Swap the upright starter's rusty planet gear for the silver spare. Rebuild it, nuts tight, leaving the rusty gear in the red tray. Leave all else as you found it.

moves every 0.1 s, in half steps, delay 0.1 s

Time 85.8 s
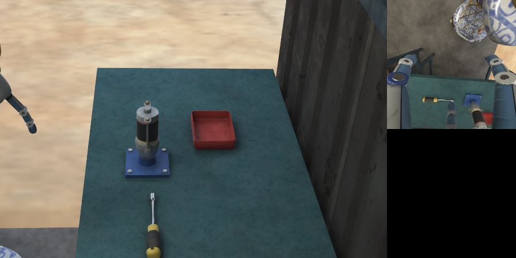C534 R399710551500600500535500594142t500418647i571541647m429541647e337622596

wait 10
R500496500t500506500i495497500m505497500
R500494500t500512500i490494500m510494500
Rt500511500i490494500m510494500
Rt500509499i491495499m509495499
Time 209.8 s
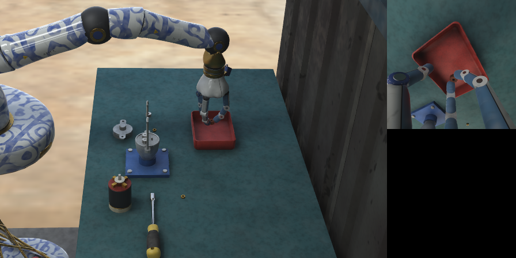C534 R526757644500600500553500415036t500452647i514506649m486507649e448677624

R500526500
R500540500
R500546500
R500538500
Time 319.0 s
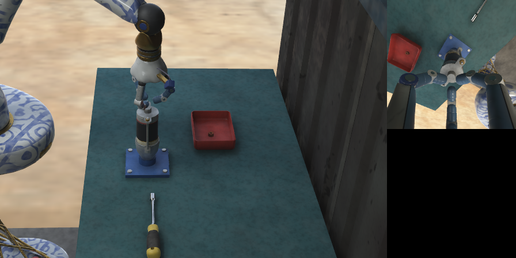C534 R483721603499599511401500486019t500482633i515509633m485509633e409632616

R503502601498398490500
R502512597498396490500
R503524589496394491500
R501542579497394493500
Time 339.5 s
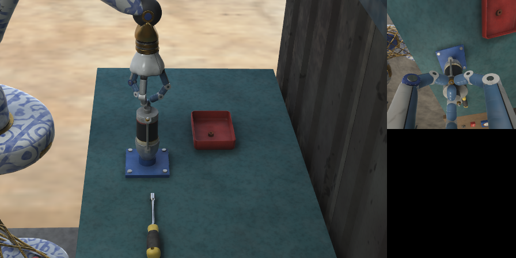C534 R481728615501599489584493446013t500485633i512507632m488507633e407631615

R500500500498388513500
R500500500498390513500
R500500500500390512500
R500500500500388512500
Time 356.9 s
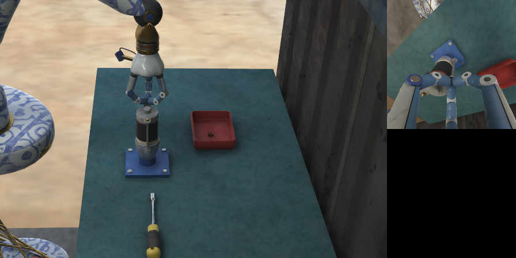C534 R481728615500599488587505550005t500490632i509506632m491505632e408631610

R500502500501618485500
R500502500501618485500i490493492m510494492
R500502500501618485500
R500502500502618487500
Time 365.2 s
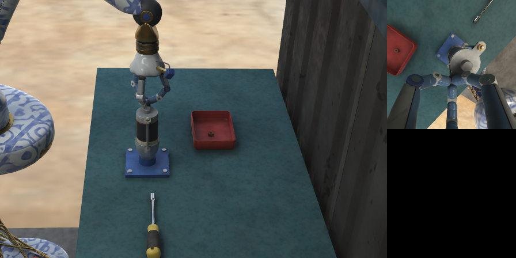C534 R481728615501599488402498478005t500490633i510504633m492506632e407632625

hold
Rt500509494i487494490m511492491
Rt500500501i499500500m501500500
Rt500499500i501500500m499500500
R500504498t500498500i502501500m498501500
R500498498t500497500i502501500m497501500
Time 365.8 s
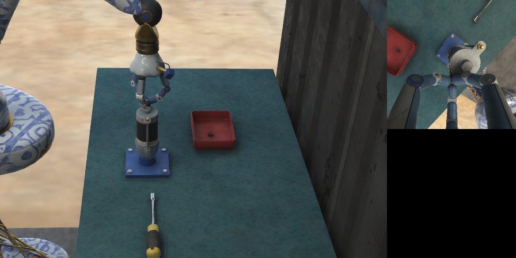C534 R481728615501599488402498478005t500490633i510504633m492506633e407632625

R500490500t500496500i503502500m497502500
R500486500t500496500i503503500m497501500
R500486500
R500490500m498500500
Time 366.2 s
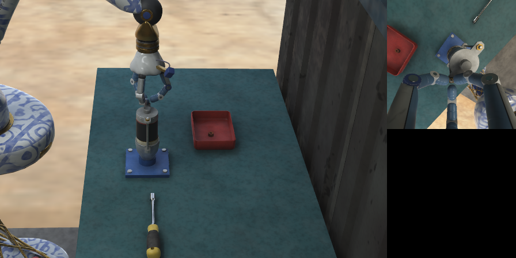C534 R481727615501599488402498478012t500486633i513506633m489508632e406631624

Ri500501499
hold
hold
R500486500500498500500
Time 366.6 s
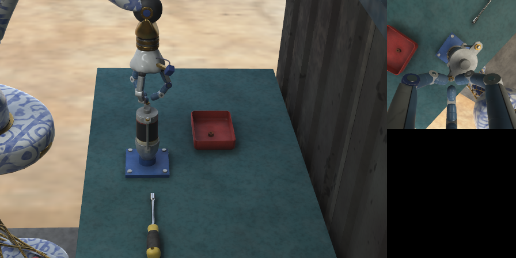C534 R481726615501599488402498478015t500484633i514508632m487508632e406631624

R499472496500490500500
R500472488503454506500
R500482480506414511500
R503488473508396511500
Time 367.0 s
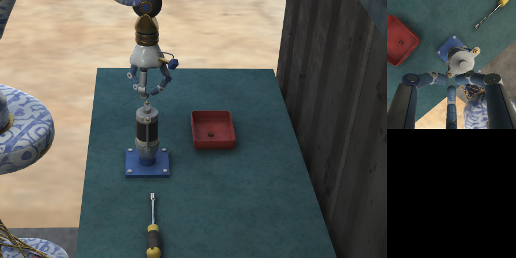C534 R481721613501599489411496455015t500484633i514508632m487508632e405630623

R503492473510396508500
R501496475509394506500
R501500475507394505500
R501498473509394502500
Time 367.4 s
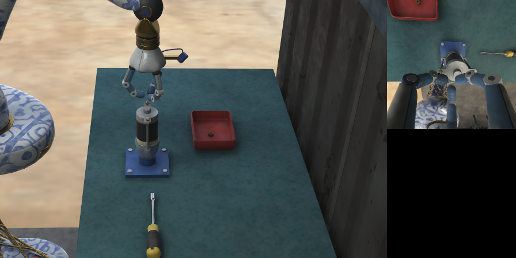C534 R482720608500600497470497405015t500484633i514508632m487508632e405630617

R501498473508392500500
R501500473508392498500
R501500475510394498500
R503502475509394496500
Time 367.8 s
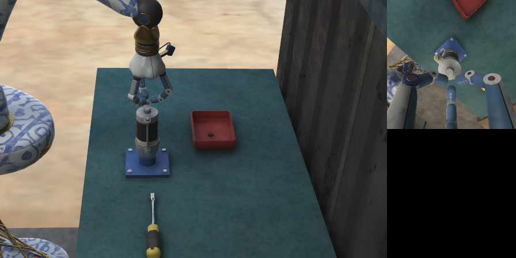C534 R482720603500600503548503412015t500484633i514508632m487508632e406630611

R503502473509392494500
R501504473509394492500
R501506475509400492500
R501514484507426493500
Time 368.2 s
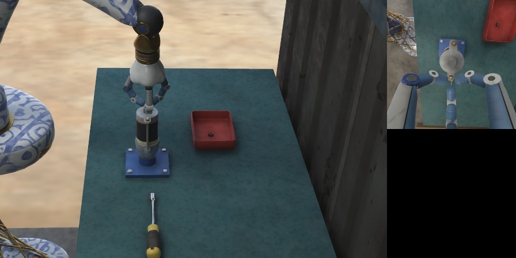C534 R483720597499600510596503473015t500484633i514508632m487508632e407631605

R500518490503456495500
R499512496502480498500
hold
R500502500
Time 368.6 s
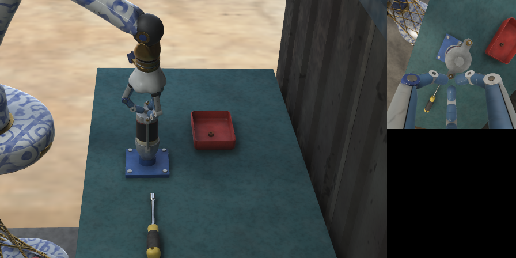C534 R483723595499599513600501503015t500484633i514508632m487508632e408632602

hold
R500502500500504500500
R502512500498516502500
R502522498499526504500
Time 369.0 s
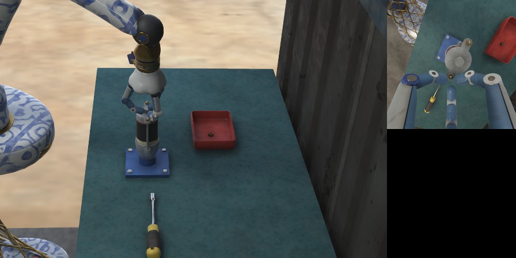C534 R483724595499599513600501501015t500484633i514508632m487508632e409632602

R500526498500520502500
R500520498
R500510500
R500504500
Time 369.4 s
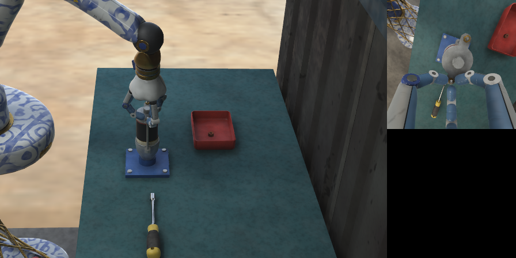C534 R483729595499599512599503488015t500484633i514508632m487508632e410633602

hold
hold
Rt500502499i499499500m501499500
R500500500500502500500t500506499i496498500m504498500
hold
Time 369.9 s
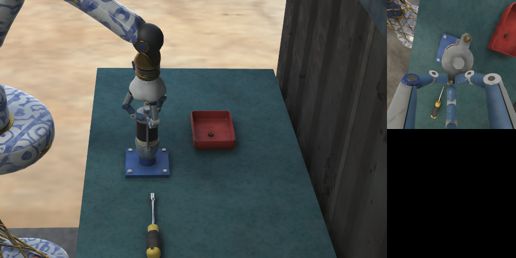C534 R483729595499599512599502489015t500485633i513508632m487508632e411633602

R500498500500502500500t500505500i496498500m504498500
Rt500499500i496497500m504498500
R500500500500508502500i496497500m504497500
R500502500499544506500t500503498i497498498m503498498
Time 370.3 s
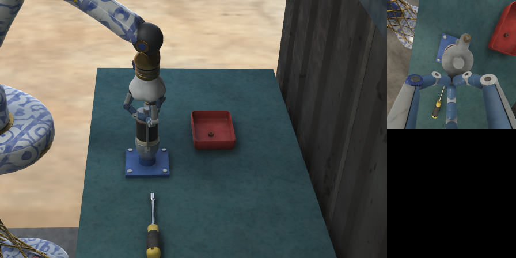C534 R483729595499599512599502487006t500489633i510506632m491506632e410633602

R500502500500582510500t500505498i496498496m504498496
R498502502500600512500
R500502500499606515500t500505497i494499496m505495495
R500502500499608515500t500505497i493498496
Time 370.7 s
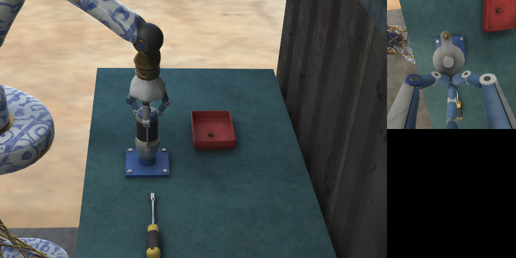C534 R483729595499599512580508441006t500489633i510504633m491507633e411633604

R500504500498606513500t500506496i492498495m506494495
R500504502500606512500
R500504502501608514500t500506496i491498495m506493495
R502506502499608515500t500507495i490497493m507493494
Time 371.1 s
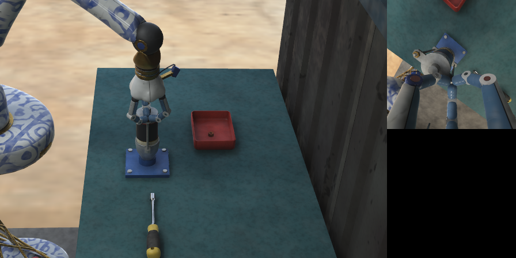C534 R483728595499599513513513402005t500490633i510504633m492506632e412633607

R502506502497608515500
R500504500499608515500t500508494i489496492m509492492
R500504500498606513500t500509494i487497492m510490492
R500504502498606513500t500509493i487497491m510489490
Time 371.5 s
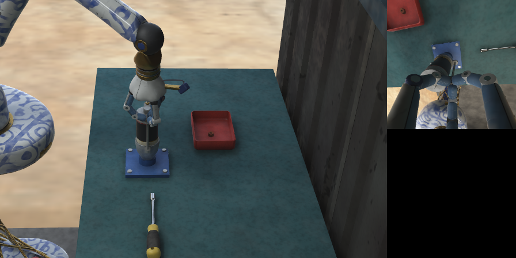C534 R483729595499599513436509423006t500490633i510504632m491508633e413634611

R500504502498600513500
R500504502500564508500t500510493i486497491m511488490
R500504502501524504500i485496490m511488489
hold
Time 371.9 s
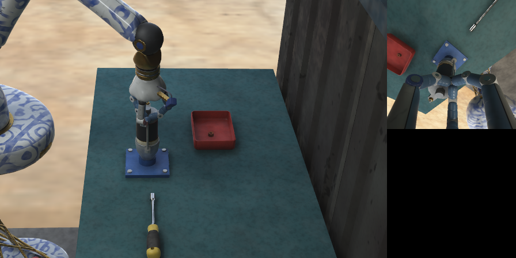C534 R483729595499599512403502476005t500490632i510504632m492508632e414634614

Rt500511492i484496489m513487488
Rt500509494i487496492m511491491
Rt500503498i495499497m504496497
Rt500499500i501500500m499500500
Rt500498500i501501500m499501500
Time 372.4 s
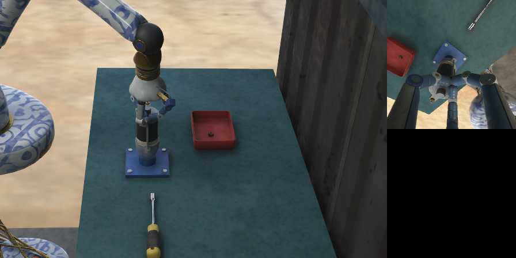C534 R483729595499599512402501481005t500490632i510504632m492508633e414634614

Rt500497500i502501500m498501500
R500496500t500497500i502501500m497502500
R500488500t500497500i503502500m497502500
R500486500m497501500
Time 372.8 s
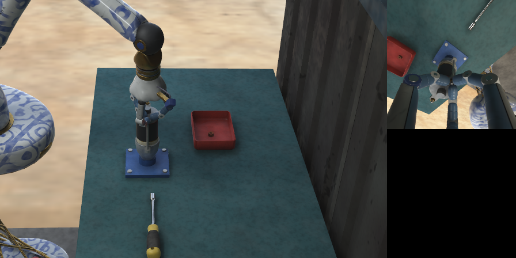C534 R483728595499599512402501481010t500487632i512505632m490509632e414635614

R500486500t500498500i501502500m498499500
hold
Ri500501501
Ri500501501
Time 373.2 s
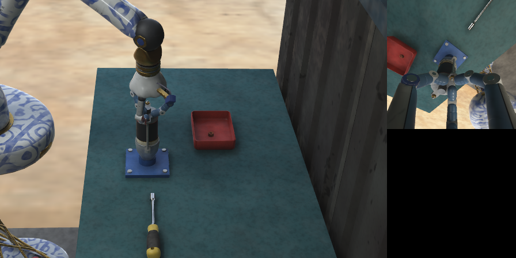C534 R483726595499599512402501481015t500485632i513507633m487508632e413634614

Rm499499500
R498496500t500497500i503502500m497501500
R498486500498500500500t500491501i507504500m492504500
R500472500496500499500t500488501i510506500m489506501
R500448500492500500500m491505500
R500426500490500500500i505503500
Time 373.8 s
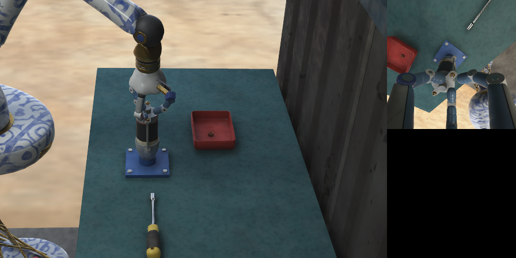C534 R483723595499599511402501481029t500477633i519511633m481511633e412633615

R498416502488500500500m498501500
R498420500488500500500
R500440500492500500500
R500462502496500501500
